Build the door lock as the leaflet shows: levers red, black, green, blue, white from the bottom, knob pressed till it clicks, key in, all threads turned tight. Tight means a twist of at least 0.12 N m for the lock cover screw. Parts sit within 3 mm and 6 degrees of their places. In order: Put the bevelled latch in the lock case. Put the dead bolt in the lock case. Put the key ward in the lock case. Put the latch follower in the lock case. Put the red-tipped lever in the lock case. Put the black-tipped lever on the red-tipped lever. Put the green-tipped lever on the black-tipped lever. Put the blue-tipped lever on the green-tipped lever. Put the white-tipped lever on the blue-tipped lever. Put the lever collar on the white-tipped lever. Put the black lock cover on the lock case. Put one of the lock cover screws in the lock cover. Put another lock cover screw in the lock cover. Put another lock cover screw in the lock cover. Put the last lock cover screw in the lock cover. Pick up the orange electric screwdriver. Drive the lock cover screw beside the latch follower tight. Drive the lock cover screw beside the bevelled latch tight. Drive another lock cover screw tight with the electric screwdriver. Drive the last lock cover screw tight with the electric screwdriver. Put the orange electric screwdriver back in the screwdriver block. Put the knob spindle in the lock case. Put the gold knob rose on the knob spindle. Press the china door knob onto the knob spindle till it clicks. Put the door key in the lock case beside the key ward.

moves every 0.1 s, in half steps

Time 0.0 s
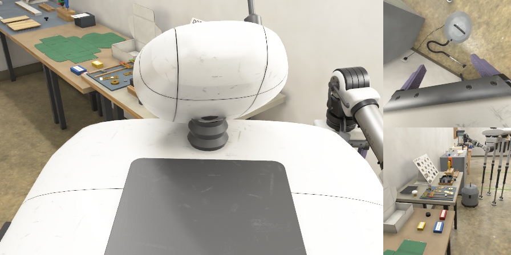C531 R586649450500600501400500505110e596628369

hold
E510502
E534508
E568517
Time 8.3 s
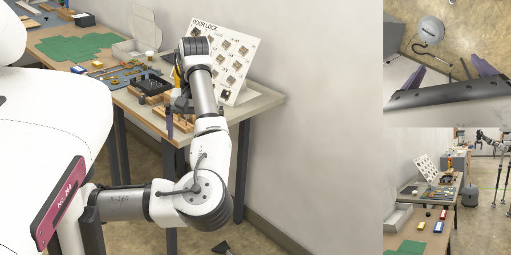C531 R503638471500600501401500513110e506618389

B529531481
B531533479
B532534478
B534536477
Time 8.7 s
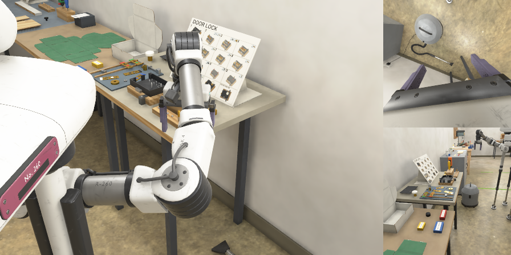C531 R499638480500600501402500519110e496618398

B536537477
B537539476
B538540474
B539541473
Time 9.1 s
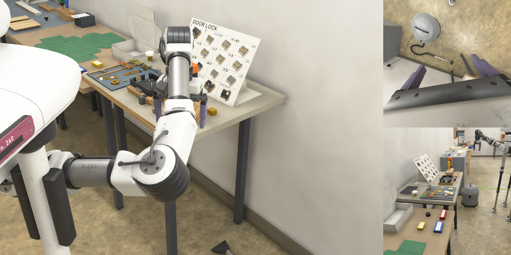C531 R494638491500600501403500526110e486618409

B540542473
B541544473
B543545472
B544545471
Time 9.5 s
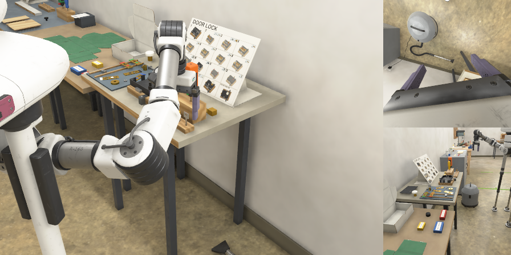C531 R490638504500600501406500534110e475618423

B544545471
B544546471
B544547470
B545547470
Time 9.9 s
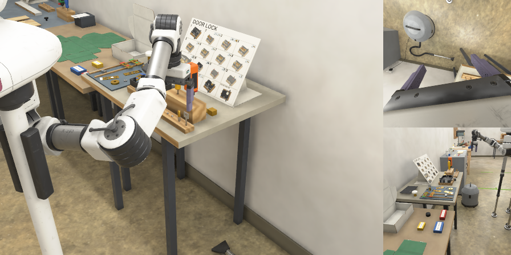C531 R486638517500600501409500542110e465618438

B545547470
B545547470
B545547470
B545547470
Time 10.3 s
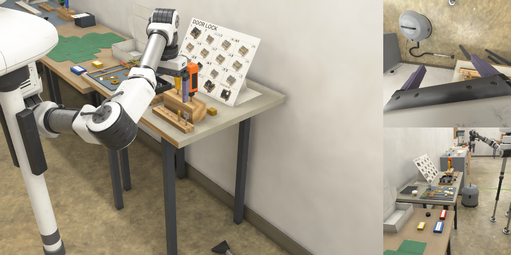C531 R484638532500600501413500549110e455618455

B545546471
B544546471
B544545471
B543545471
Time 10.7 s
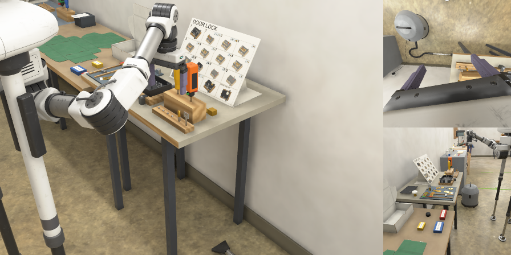C531 R483638546500600500418500557110e448618472

B542544472
B541544472
B540542473
B540541474
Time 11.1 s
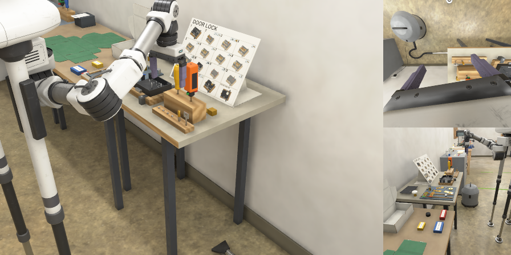C531 R483638559500600500423500563110e442618488

B538540475
B537539475
B535538476
B534536477
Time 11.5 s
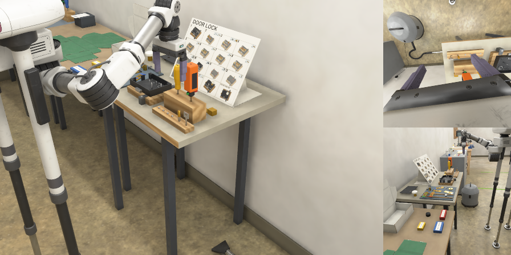C531 R484638571500600500427500569110e438618504

B533534478
B531532480
B529531481
B527529482
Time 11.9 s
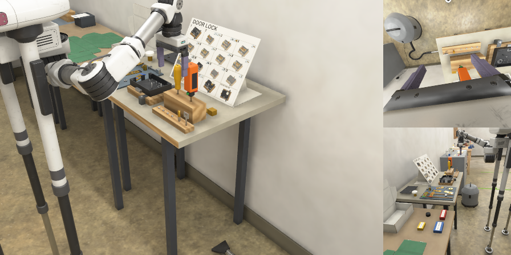C531 R486638582500600500432500573110e436618517

B525527482
B523525484
B522523486
B520521487
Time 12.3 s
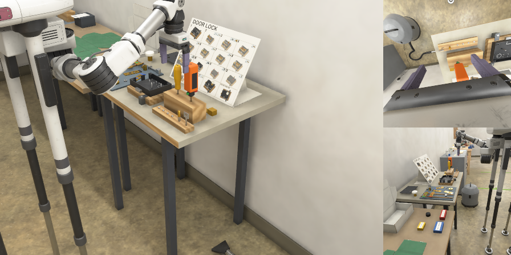C531 R487638589500600500435500576110e434618527

B518519488
B515517489
B513514491
B511512493
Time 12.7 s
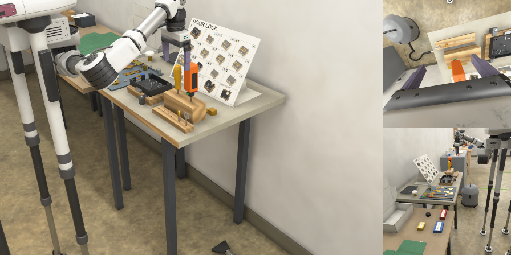C531 R489638594500600500438500578110e434618533

B509510494
B506507496
B504505497
hold
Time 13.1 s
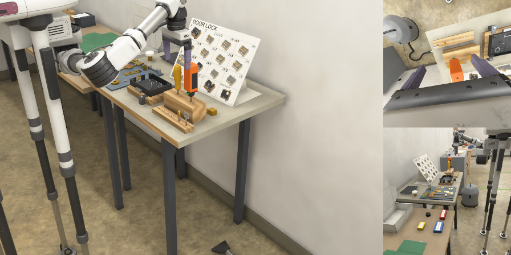C531 R489638597500600500439500579110e433618536

hold
hold
R499484504e493474502
R496470515500502500460e487444507
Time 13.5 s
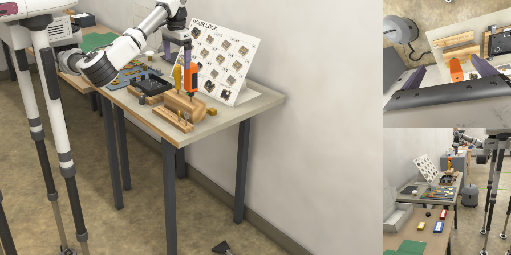C531 R489637597500600500439500579110e433616537

R485474549500516500460e482412519
R476494586500532500460e499422530
R471518609500540500460
R469536618500540500460e548482543
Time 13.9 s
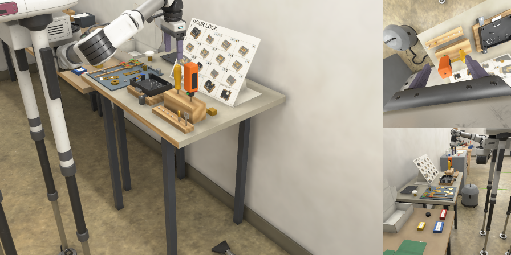C531 R485635612501600500454500589076e433601542

R468544619500540500460e553486549
R465544620500540500460e560490557
R465544620502540501471e561490565
R468544619502540501500e573510572
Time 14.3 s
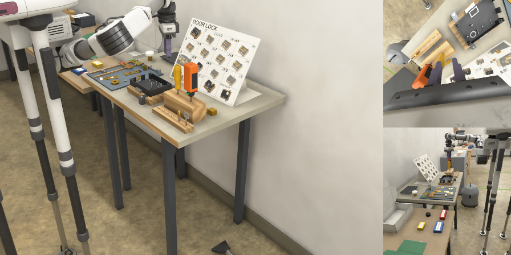C531 R478644637500600499482501598019e445599554

R469544618500540500500e577522580
R468544619501540498500e577530590
R468544619501542498500e563514598
R468542619501542498500e562524606
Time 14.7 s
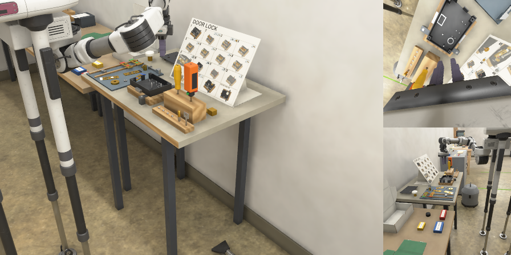C531 R472653662500600500511500599019e461602573

R468542619500542500500e553522610
R469544621502540501500
R469544621501540498500
R468542619501542498500
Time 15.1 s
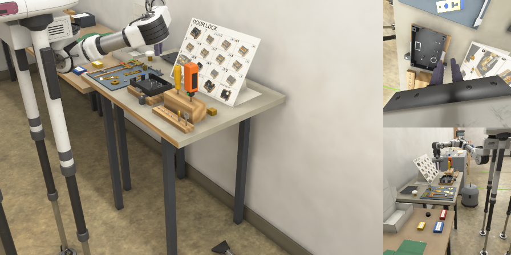C531 R465662687500600499539501592019e470605598

R470542619501542498500
R470542619503540500500
R470546619503540500500
R471550615501538498500
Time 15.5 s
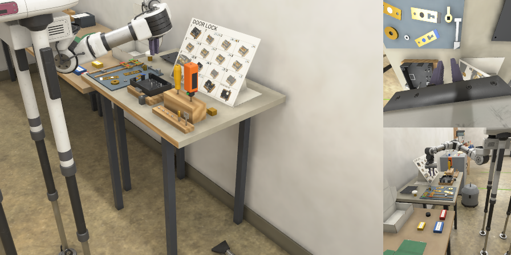C531 R458672712500600500564501577019e470607623

R476558596501532498500
R484566569503524500500
R494556536503514500500
R500538513
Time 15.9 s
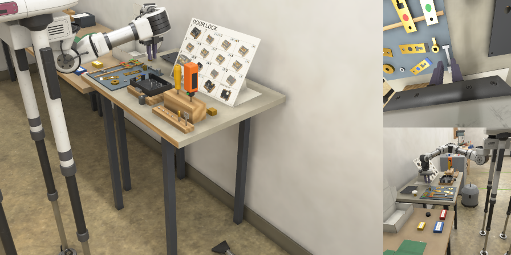C531 R454684727500600500577500564019e469613639

R502516501
R501506498500500500500
hold
hold
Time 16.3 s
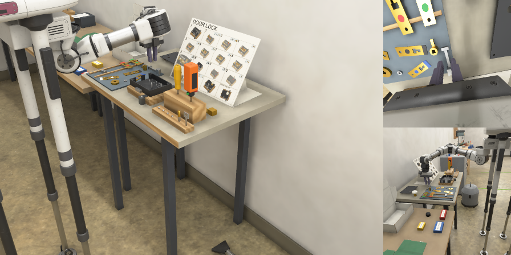C531 R454687728500600500577500564019e469614639

hold
R500516500
R500534500
R500546500
R501546498
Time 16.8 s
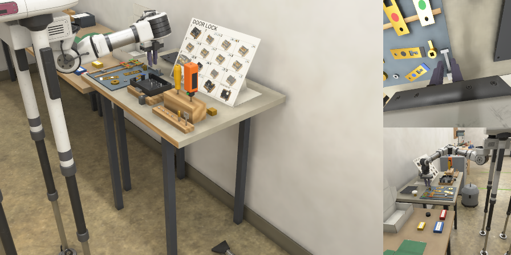C531 R454692728500600500577500564019e469617640

R501538498
R500526500
R500514500
hold
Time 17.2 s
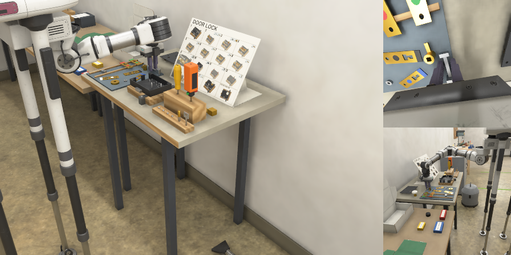C531 R454698728500600500577500564019e470620641

hold
R500500500500500500482
hold
hold
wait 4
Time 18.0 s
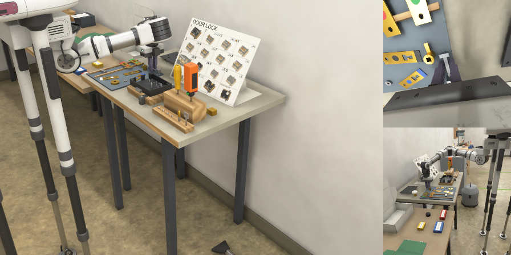C531 R454699728500600500577500564008e470620640

hold
hold
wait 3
R501484498
R501468496500504500500
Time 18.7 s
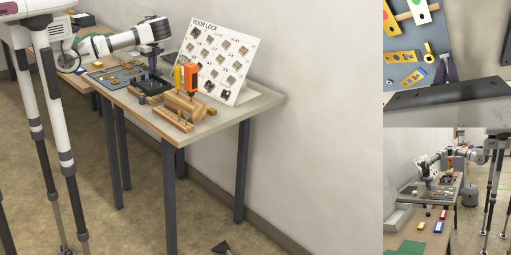C531 R454697727500600500577500564008e470620640

R502458484500530500500
R502458471500558500500
R505462458498580499500
R504468450498590499500
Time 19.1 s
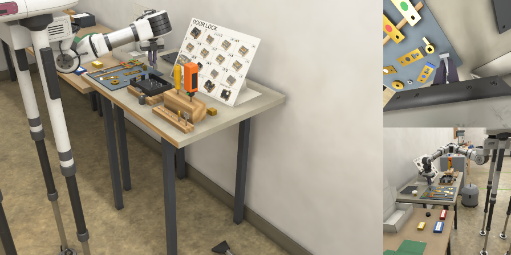C531 R455688721500600500597500525008e470613634

R504474442500594500500
R504478440499594502500e506478441
R506480441499594502500e507494442
R506482444497596500500e509506443
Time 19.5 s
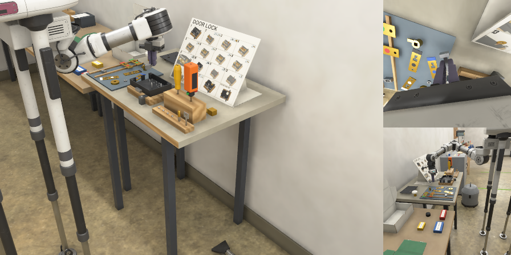C531 R456684709500600500591500458008e471608622

R506482444498596499500e506504444
R505482445498596499500e502494443
R505482445500594500500e500500444
R505482445499594502500e497494442
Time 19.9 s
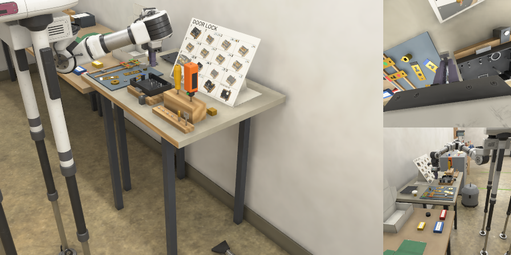C531 R457680697500600501544500410008e472608610

R505482445499596502500e495494445
R505482445498596499500e495500445
R506484441498596499500e491496440
R507484439499594502500e492508435
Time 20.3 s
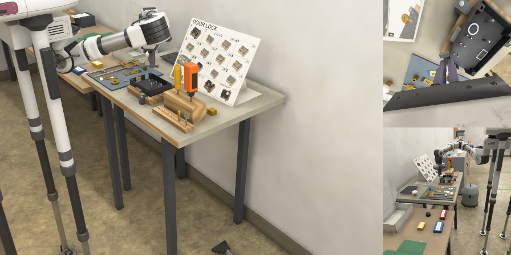C531 R458677685500600500476500403008e470607598

R506490444499594502500e490506441
R504500452500592500500e486494453
R503514464498574499500e487488465
R501526473499552502500
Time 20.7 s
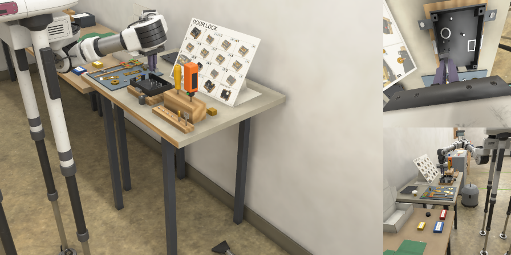C531 R459678676500600500427500432008e468606587

R500530484499526502500
R501526496500510500500
R500514500
R500504500
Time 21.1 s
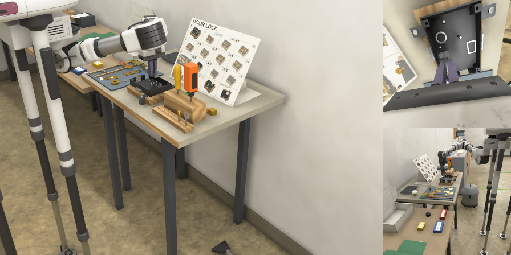C531 R459682675500600500422500438008e468608586

hold
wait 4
R499500504
R499502507500498500500
R501508506
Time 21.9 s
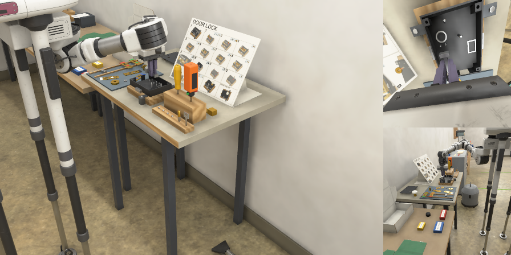C531 R459682675500600500422500437008e468608587

R502514501
R500518500
R499518502
R498518506
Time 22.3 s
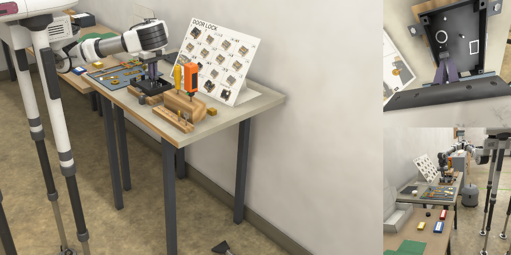C531 R459686676500600500422500437008e469609587

R497518508
R498520506
R499522502
R500516500
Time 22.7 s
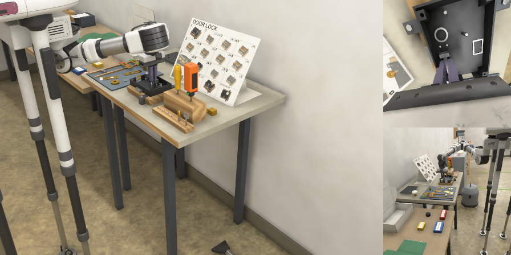C531 R459690677500600500422500437008e470611589

R500510500
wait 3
R500500500500500500510
R500500500500500500506
hold
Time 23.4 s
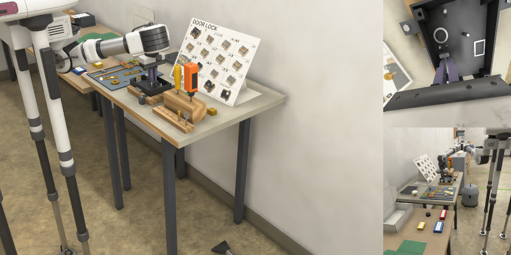C531 R459692677500600500422500437008e470612589

hold
hold
hold
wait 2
R500484500
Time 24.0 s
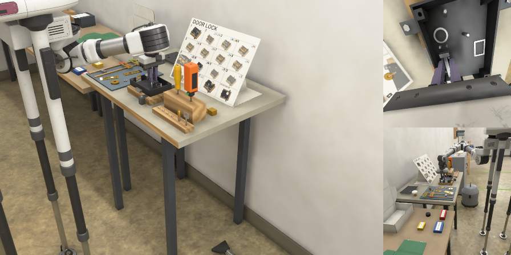C531 R459692677500600500422500437014e470612589

R500464500
R507430498
R519410495502500501523
R554418483506500505500
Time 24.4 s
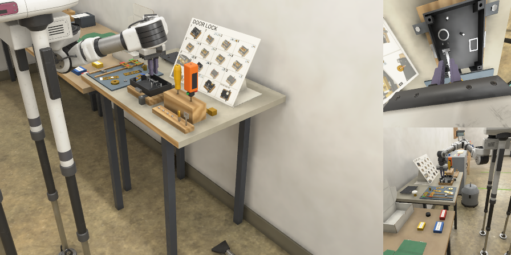C531 R460679676500600501422500437014e467606587

R588444475511502509500e486516443
R613476466513502513500
R620496464514500511500
R620506460514500511500
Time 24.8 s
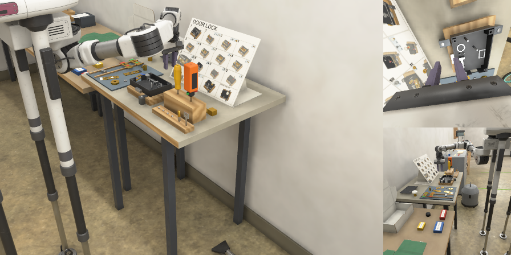C531 R481672670492599509422500438037e465612576

R618506456514502511500
R611506442516502512500
R599506428517502511500
R585506411515502510500
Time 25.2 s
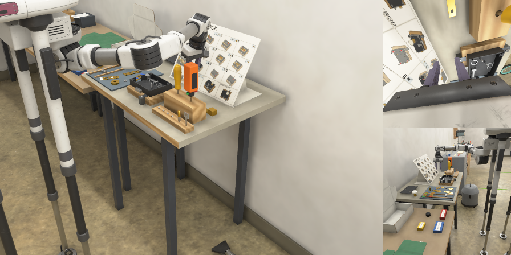C531 R504673657484597520421500438037e465621570

R569504399515502510500
R556504389514502511500
R548506383514502511500e476538456
R544510382513500510500
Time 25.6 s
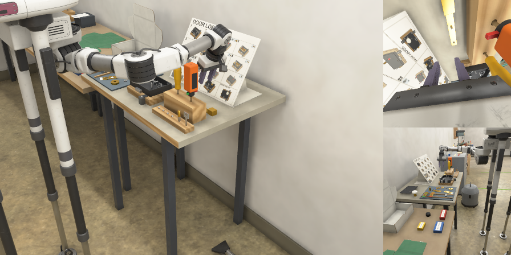C531 R517674635476592531420500439037e460628561

R542520388513500510500
R532540413509500507500
R523558442506502505500
R511556470
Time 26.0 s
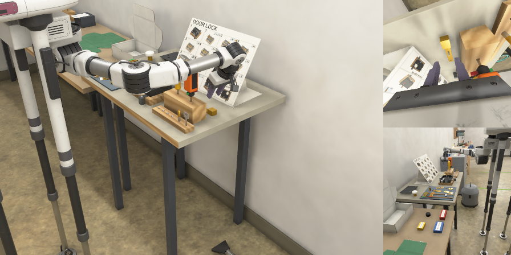C531 R524682616471588538420500440037e458635557

R503538490500500500500
R500518500
hold
hold
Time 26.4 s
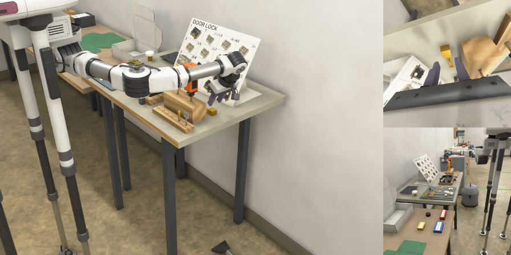C531 R524687615471588538420500440037e458638557

R500500500
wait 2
R496512505
R494522508
R491530511502498501500
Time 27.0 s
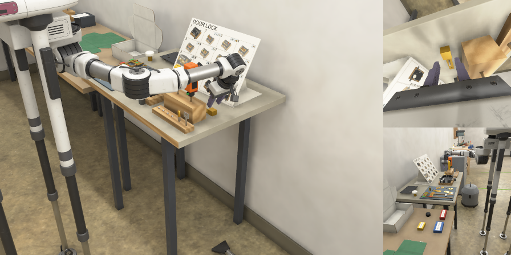C531 R523690616471588538420500440037e458639557

R491530511
R490532513500498500500
R490530513
R491524511
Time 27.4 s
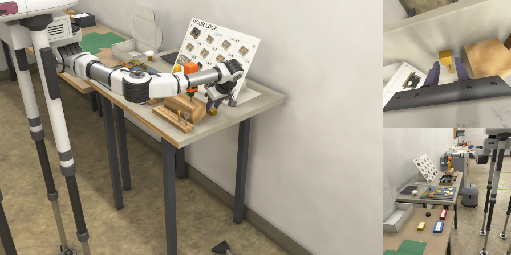C531 R521696618470588538421500439037e457642557

R494516508
R496508505
R499504502
hold
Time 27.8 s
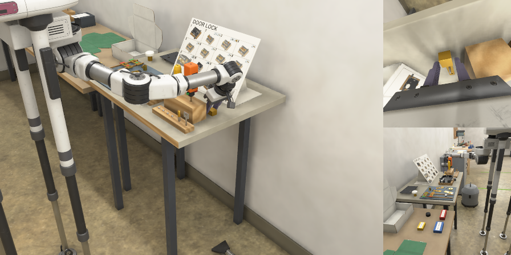C531 R521698619470588538421500439037e457643556

R500500500500500500464
hold
hold
hold
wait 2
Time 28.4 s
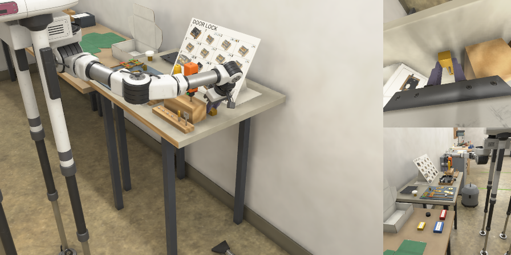C531 R521698619470588538421500439026e457643556

hold
hold
R500482500
R500458500
R500422500
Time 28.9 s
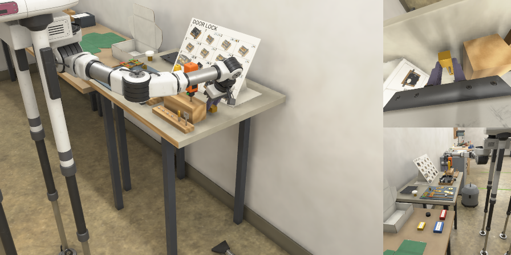C531 R521692619471588538421500439026e457641556

R496396505502496501500
R484392523500482500500
R470406545500462500500
R455440567500436500500e535458555
